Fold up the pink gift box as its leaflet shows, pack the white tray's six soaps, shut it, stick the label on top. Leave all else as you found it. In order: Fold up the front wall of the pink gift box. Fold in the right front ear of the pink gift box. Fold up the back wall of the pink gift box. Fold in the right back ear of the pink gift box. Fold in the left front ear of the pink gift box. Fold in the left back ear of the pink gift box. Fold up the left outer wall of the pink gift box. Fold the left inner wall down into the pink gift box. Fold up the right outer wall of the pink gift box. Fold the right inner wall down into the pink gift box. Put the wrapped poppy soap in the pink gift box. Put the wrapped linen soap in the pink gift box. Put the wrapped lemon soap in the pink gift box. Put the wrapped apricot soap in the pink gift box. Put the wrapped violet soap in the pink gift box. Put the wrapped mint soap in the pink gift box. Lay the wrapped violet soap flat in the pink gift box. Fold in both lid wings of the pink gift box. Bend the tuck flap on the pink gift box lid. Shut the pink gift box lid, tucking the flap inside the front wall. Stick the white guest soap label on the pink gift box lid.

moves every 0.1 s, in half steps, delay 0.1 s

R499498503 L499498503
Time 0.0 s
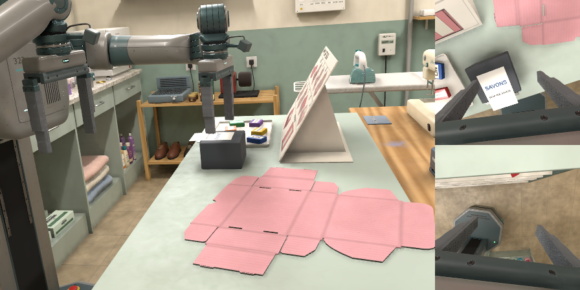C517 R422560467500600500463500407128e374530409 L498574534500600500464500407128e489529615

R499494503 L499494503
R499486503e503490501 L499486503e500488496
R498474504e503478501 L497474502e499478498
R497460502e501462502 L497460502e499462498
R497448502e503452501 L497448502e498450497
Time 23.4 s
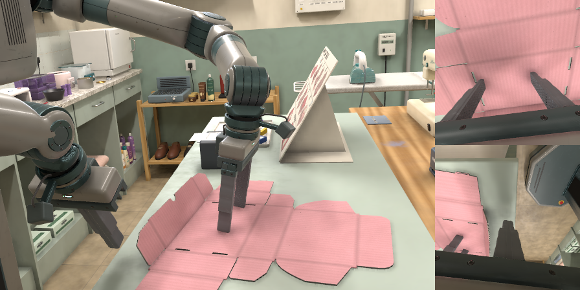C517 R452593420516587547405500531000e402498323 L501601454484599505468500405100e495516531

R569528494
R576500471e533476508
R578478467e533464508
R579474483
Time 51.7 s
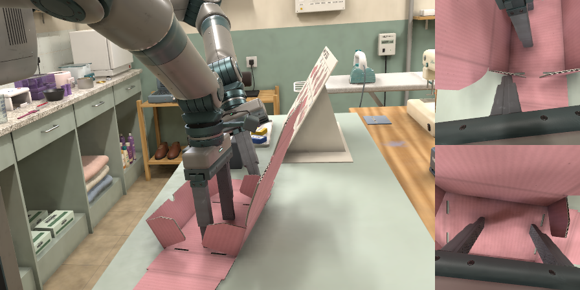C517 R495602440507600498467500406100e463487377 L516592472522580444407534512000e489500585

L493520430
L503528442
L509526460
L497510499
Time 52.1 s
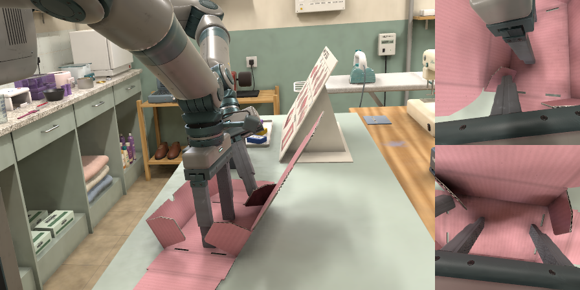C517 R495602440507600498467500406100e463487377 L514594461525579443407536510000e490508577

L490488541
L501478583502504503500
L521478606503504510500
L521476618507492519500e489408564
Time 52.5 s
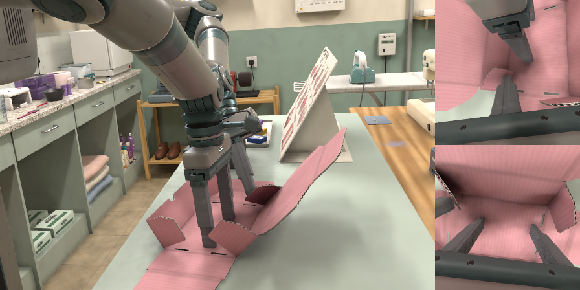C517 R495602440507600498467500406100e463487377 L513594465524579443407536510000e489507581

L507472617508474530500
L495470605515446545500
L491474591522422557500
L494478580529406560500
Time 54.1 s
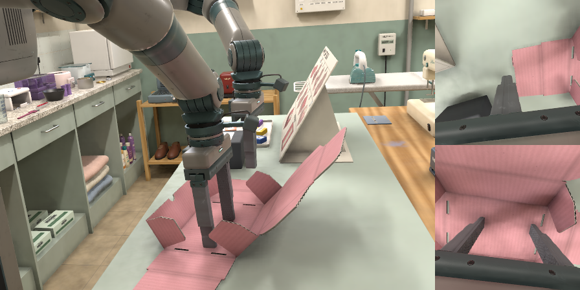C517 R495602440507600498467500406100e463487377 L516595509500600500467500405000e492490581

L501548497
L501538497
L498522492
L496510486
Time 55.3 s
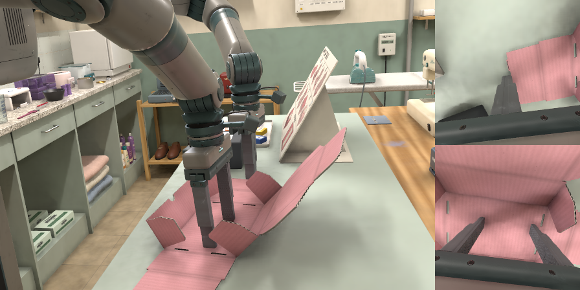C517 R495602440506600498467500406100e463487377 L515602507502600496461497408000e492494581

L495484487458484492500
L494482485458474500500
L493480484462478506500
L492478479465490512500
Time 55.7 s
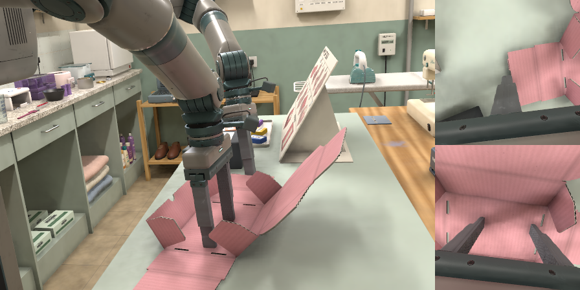C517 R495602440507600498467500406100e463487377 L515599506510596474468478408000e484496595

L491478473470504516500
L488480465476514519500
L484482458483516522500
L482486450488514523500
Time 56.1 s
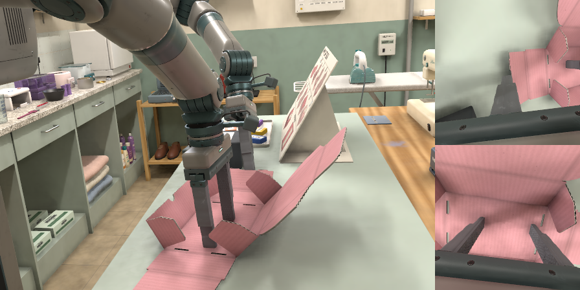C517 R495602440507600498467500406100e463487377 L514595503501590457472459413000e481497600

L484492449493512523500e525512460
L485498448494512522500e526516454
L486516457493508516500e519526461
L488530465492504510500e509534472
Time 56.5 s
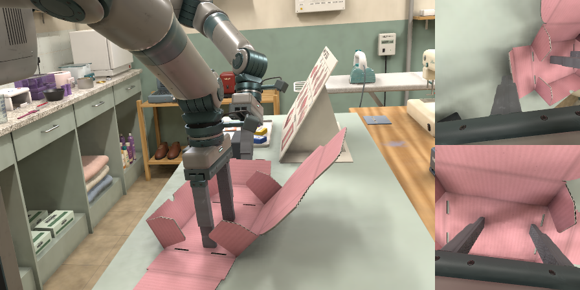C517 R495602440507600498467500406100e463487377 L511594496487588453471452417000e484499595

L490522476492498502500e501520490
L490500476493496497500
L490478471494496494500
L487464466493496492514
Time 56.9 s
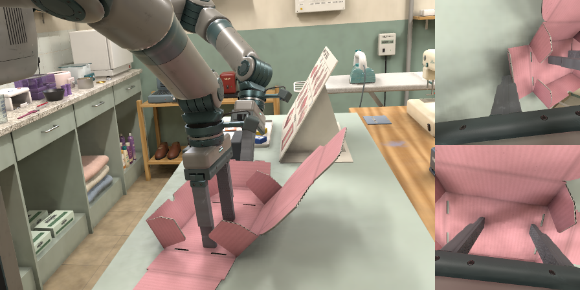C517 R495602440507600498467500406100e463487377 L510597493485586451473448419000e484501593

L485462460493496492509
L484466454491496493520
L487474463494496494500
L488476465494496494512
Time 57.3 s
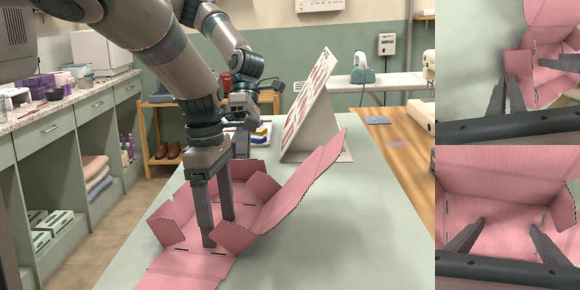C517 R495602440507600498467500406100e463487377 L509591488490585448472448419022e485498593

L486480462492498498500
L485484455489500502500
L482488450487500505500
R496520498 L482492450489500504492
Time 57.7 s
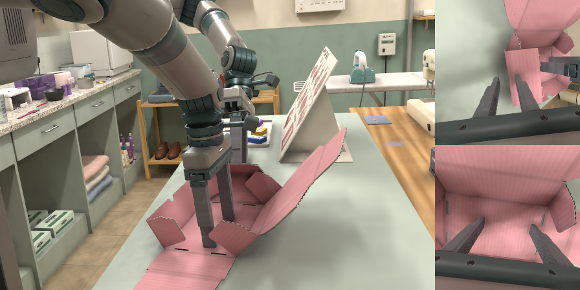C517 R495602440507600498467500406100e463487377 L507587482492583444473445421034e485498592

R495472496 L487496463492500502500
R495420491499508498505e496438481
R494390485503546498500e486426469 Le501506495
R488394477507588500505e480436458 Le505496492
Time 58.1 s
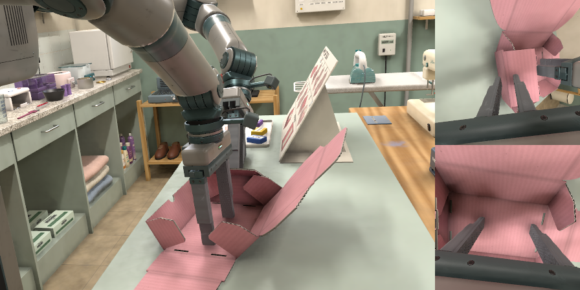C517 R495598440507600497466500406104e462484376 L505586476490579440474440425026e486500591

R481418467509620504500e474464453 L493498500
R481434460509634504504e471472452
R479454450508638505500
R476472440507636503504
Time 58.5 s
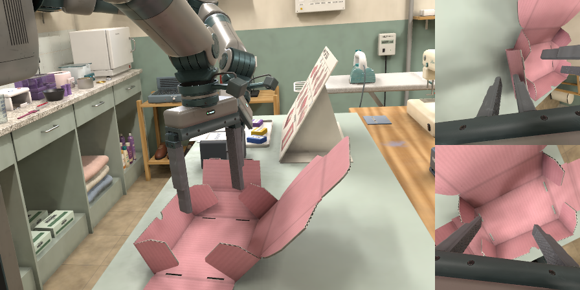C517 R493581435505600498418503443113e458474368 L504586475490579440474440425026e486499590

R472500433505628504500
R471520436504610502500e464520447
R478524455502574503500e479520468
hold
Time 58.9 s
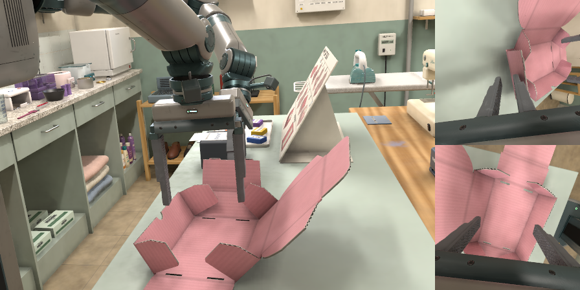C517 R489580424502600499402502517117e451474358 L505587475490579440474440425026e486500590

R496504493
hold
hold
hold
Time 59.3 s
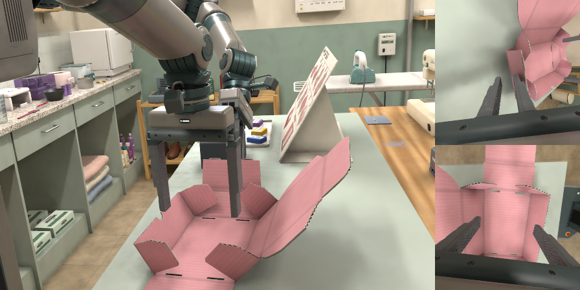C517 R488582421500600500406500533117e450475356 L505587475490579440474440425026e486499590

hold
R496498498
R495498496 L496498500
hold
hold
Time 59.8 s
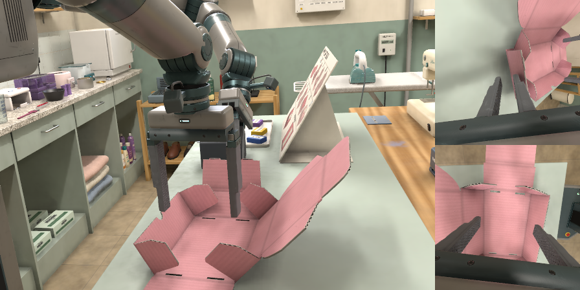C517 R488581421500600500405501532117e450475356 L504587475490579440474440425026e486499590

hold
R495498461500496500500 L496512500521500504474
R493498422500492500500 L495522503539498507500
R490498390502490499500 L496520500538498505500
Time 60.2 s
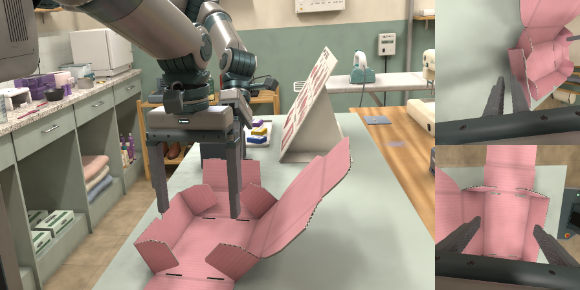C517 R488581418500600499405501531117e449475354 L504588476489583445475444421000e487498589

R489502388503490501500 L497510499523498503500
R491510422
R495520464e489508490
R496524493e505512504
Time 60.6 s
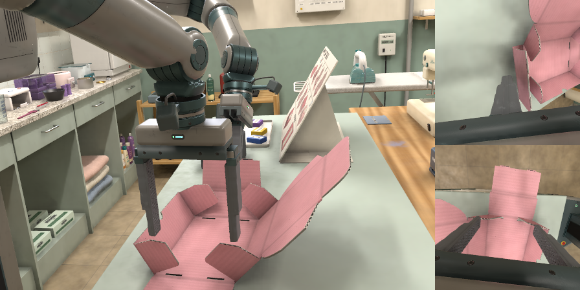C517 R486582401500600501404500526117e438475343 L504590475488589456477455414000e491495581

R499522503
R495514503
R489512502498500501484
R485512502
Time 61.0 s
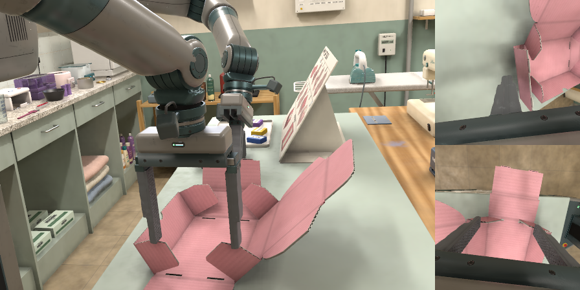C517 R487585401501600500404501526116e438476343 L504590476488589456477454414000e491495580

R485516502499500503460
R485522502501498502473
R488524503501498502473
R488526503
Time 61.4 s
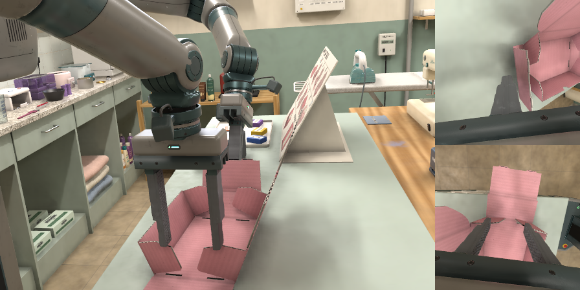C517 R485587401501600500403501526046e438477343 L504590476488589456477454414000e492495580

R494520501501500502494
R494526501
R496526500
R496526500
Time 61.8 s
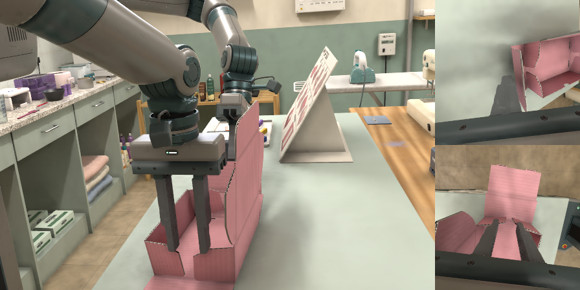C517 R484588401502600500403502526039e438478343 L504590476488589456477454414000e492495580

hold
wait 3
L502500499
hold
hold
